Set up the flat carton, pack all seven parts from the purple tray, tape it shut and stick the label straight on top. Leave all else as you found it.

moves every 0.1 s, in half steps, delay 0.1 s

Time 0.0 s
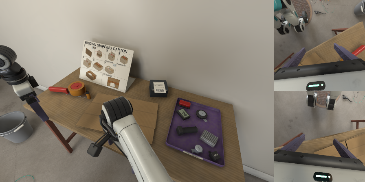C542 R486631298500600500430500571128e519574232 L388621343500600500430500571128e320567315

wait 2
L500502500499498498500
L499502503498496496500
L500504504496492495500e496512502
L500506504493488494500e495518504
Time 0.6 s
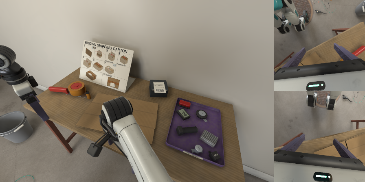C542 R486631298500600500430500571128e519574232 L388621343502600498428503569128e319568315

L501508506493486494500e493522503
L502510505492484492500e493524503
L503512507492482491500e490530502
L506514508489482490500e492536506
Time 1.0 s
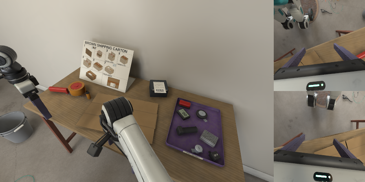C542 R486631298500600500430500571128e519574232 L389623345509599493420512559128e318574315

L508516509486482489500e498536510
L512516508486480489500e500536511
L517516508485478491500e502540514
L521518508483480492500e509538520
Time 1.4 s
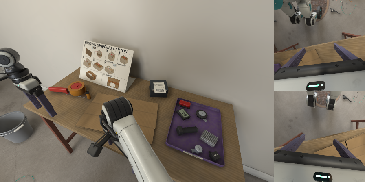C542 R486631298500600500430500571128e519574232 L392627347520596483413526542128e318582318

L524520509483482492500e511534519
L528518510484482494500e511534521
L530514509483482496500e518530527
L533514510484484498500e523520527
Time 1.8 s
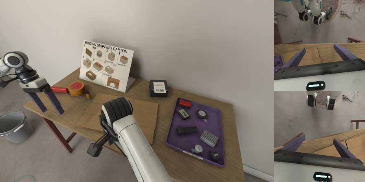C542 R486631298500600500430500571128e519574232 L397631348527593475410534528128e321589323

L533512510485484500500e522516525
L533510510487486501500
L533506512488486503500
L530504513490486507500e531506526
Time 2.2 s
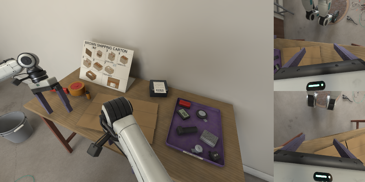C542 R486631298500600500430500571128e519574232 L405633351529590468407535514128e327592329

Re499496498 L526500515492488508500e527490521
Re499498498 L524498516495488509500e525482517
L523494518496484511500e530478518
L520490522497482512500e530474518
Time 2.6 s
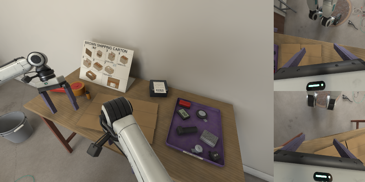C542 R486631298500600500430500571128e519573232 L410633354527590466405529504128e333590333

L514488522500484511500e526474515
L506492519500488511500e519476509
L504490518502488510500e513476505
L504488518501488508500e513480505
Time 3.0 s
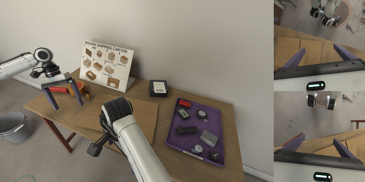C542 R486631298500600500430500571128e519573232 L412630358522592469403521493128e338585336

L501490517503490507500e513482505
L497492514502490505500e507482501
L499492512502492504500
L499494507502494504500
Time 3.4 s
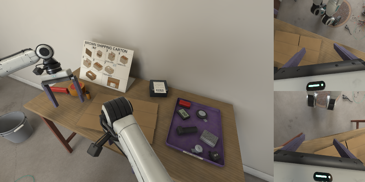C542 R486631298500600500430500571128e519573232 L412628362520594472402517486128e340581336

L498496505
L499498503501498502500
hold
hold
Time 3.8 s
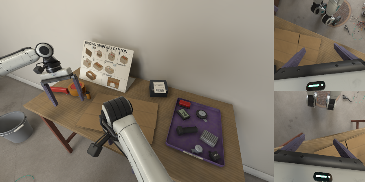C542 R486631298500600500430500571128e519573232 L411628362519594473402516484128e340581336

B500500501
B497500507
B493500519
B488500532
B484499543
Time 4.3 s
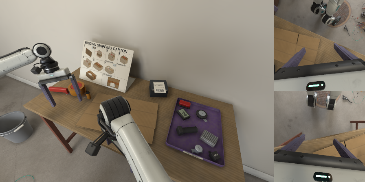C542 R481631300500600500427500569128e516573236 L405628361520594473403515481128e332581330

R498500501 L497500499 B480499553
R498500501 L497498499 B477499561
B475499568
L498500501 B474498572
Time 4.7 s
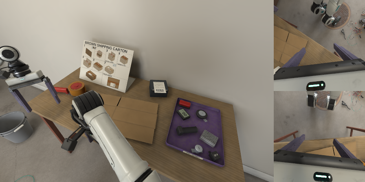C542 R460631304500600500417500555128e505573247 L374628351525594477408516465128e306581307

B473498575
B472498575
B473498573
B475498569
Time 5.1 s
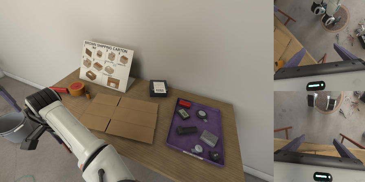C542 R432631303500600500406500535128e488573259 L337628330529594484418516444128e281581271

R500500500 B477498562
B480499554
B484500545
R503500501 B488500534
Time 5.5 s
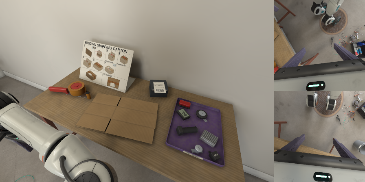C542 R409631298500600500401500517128e474573264 L312628307532594489430516431128e268581241

L503500501 B492500521
B497500509
R503500501 L503500503 B505500498
B517499489
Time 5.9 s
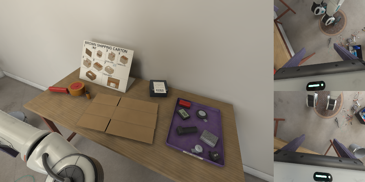C542 R403631296500600500401500512128e471573266 L305628299532594491434516427128e266581235

B529499481
B540499475
R501502502 L501502502 B550499470
B557499465
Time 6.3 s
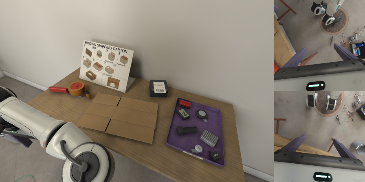C542 R413631309500600500402500518128e480573276 L315628319532594489429516431128e273581261

L502502504 B561498462
B563498460
R502500499 B562497461
B559498463
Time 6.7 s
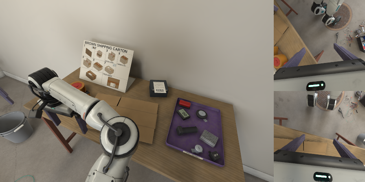C542 R432631333500600500404500530128e495573293 L336628355530594485421516440128e288581303

B553498467
B545499471
L499498498 B535499478
B524500485
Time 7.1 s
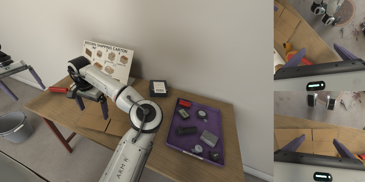C542 R450631351500600500408500539128e507573303 L357628382528594482416515448128e302581332

R497498499 L497498497 B511500493
hold
hold
hold
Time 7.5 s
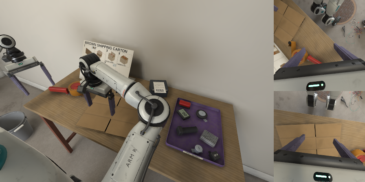C542 R453631354500600500409500540128e509573305 L360628386528594482415516450128e304581336

hold
hold
hold
L516500532496476495460
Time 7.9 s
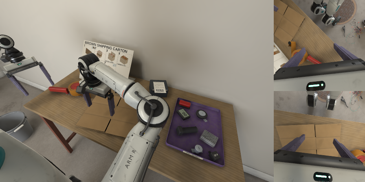C542 R453631354500600500409500540128e509573305 L360628386528594482415516450128e304581336

L532502564490452491460
L538510573484440489460
L538518571482434488500
L536524567481432486500
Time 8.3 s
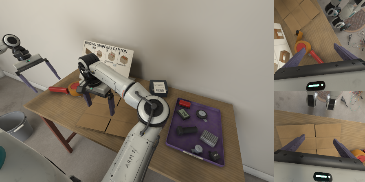C542 R453631354500600500409500540128e509573305 L368630401542590486445513418128e310579342

L535530565480434485500e520502522
L533538566478440484500
L528542560480450485460
L518530536490470491476
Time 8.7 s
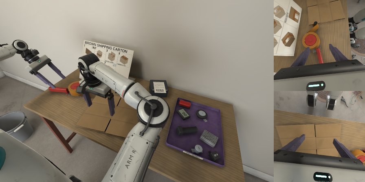C542 R453631354500600500409500540128e509573305 L375638415556583493486501401068e315581347

L506510513
L501498502500498500500
hold
hold
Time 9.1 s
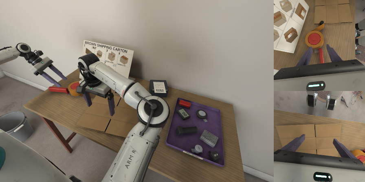C542 R453631354500600500409500540128e509573305 L376639416557582495491500400064e316581348

hold
hold
L499500498
hold
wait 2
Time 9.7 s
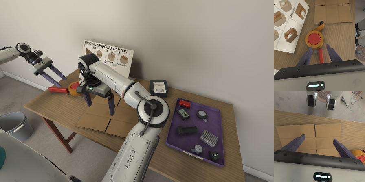C542 R453631354500600500409500540128e509573305 L376639416557582495491500400064e316581348

L501556497500498500500
L501606497500496500500
L499606498500496500500
L499572498502498499460e500520504
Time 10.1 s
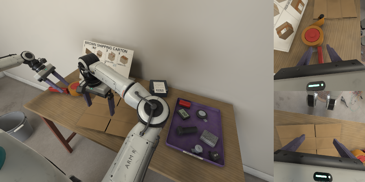C542 R453631355500600500409500540128e509573305 L376655416557582496493500400064e315587348

L499536498502500499460e501506502
L500512500500500500460
L500504500
L499504498498500501460
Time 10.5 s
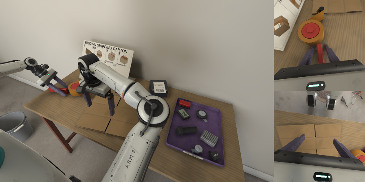C542 R453631354500600500409500540128e509573305 L376660416557582496493500400032e315588348

L500502500498500501468
hold
hold
hold
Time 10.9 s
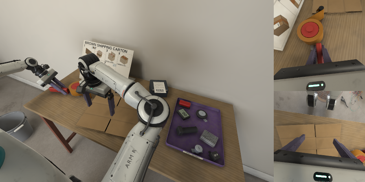C542 R453631354500600500409500540128e509573305 L376660416557582496493500400022e315588349

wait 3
L500446500504504500500
L500394500512512501500
L503368503528528499500
L500378500539546500500e488468483
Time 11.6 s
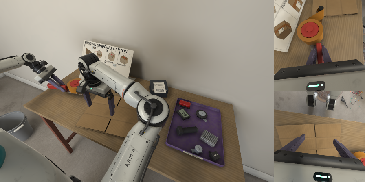C542 R453631354500600500409500540128e509573305 L376646416555583497486506401022e313583346

L500400500548560501500e492472486
L502420499554566503500e491484489
L502434499554568505500e491488489
L500436500555570506500e491490489
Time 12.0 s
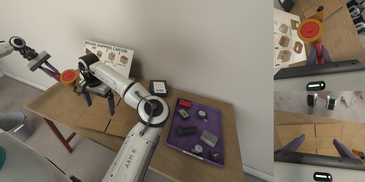C542 R453631354500600500409500540128e509573305 L375625415551586505438541433022e312578344

L499438498554570509500e494488492
L500438496552570510500e494490492
L500438496551572513500e497488493
L499440494549572513500e496490491
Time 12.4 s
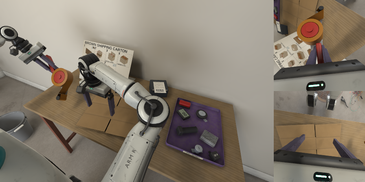C542 R453631354500600500409500540128e509573305 L375613415548587512414550486022e311576342

L501440488550572515500e497488493
L501444487549572518500e497488493
L501446482547572519500e498488495
L502454480545572522500
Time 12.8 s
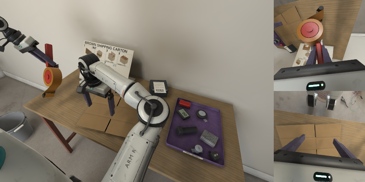C542 R453631354500600500409500540128e509573305 L375599412544587521422525558022e310573340

L500470480545572524500
L500490480544572526500
L500512480542572527500
L500532480541572530500
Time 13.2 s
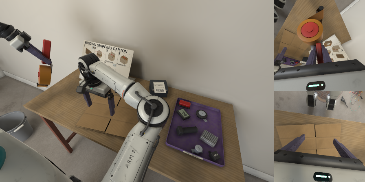C542 R453631354500600500409500540128e509573305 L375596408540587528458490590022e307575338

L501546482540572531500
L500550485539572533500e479522481
L499554487538572536500e481520482
L498554490537574539500e481522482
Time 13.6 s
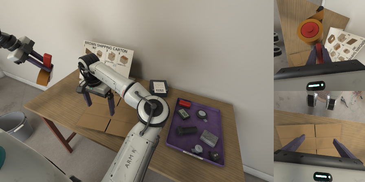C542 R453631354500600500409500540128e509573305 L375607405536586535516457589022e302581334

L497558493535572541500
L498556495537572540500
L500556496535572541500
L498556496534570544500
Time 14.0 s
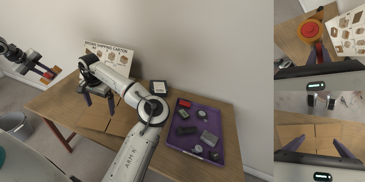C542 R453631354500600500409500540128e509573305 L375622404531586542576452543022e299586330

L497556497535570546500
L497558499533570547500
L497572499531566545500
L499586498529560542500
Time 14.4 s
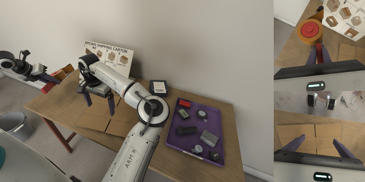C542 R453631354500600500409500540128e509573305 L375634404526584547596474493022e297590328

L497596499523546532500
L497598499515530524500
L499580498507516512500
L501552497
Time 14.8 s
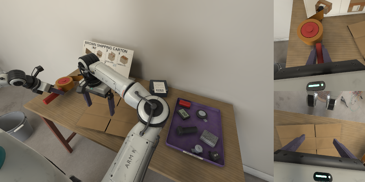C542 R453631355500600500409500540128e509573305 L375657403523583551592499460022e297593328

L500524500
hold
hold
L497502499501500502532
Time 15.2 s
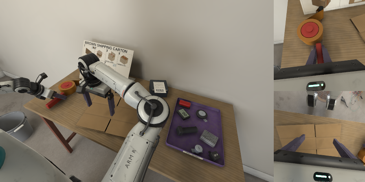C542 R453631354500600500409500540128e509573305 L375660404523582552592499460022e297593328

hold
hold
hold
hold
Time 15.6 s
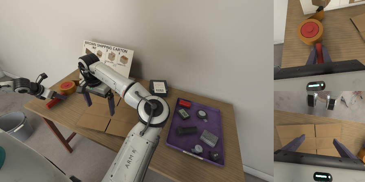C542 R453631354500600500409500540128e509573305 L375660404523582552592500460028e297593328

hold
L502492499
L500448500
R504498500500502500500 L501402497498496496506
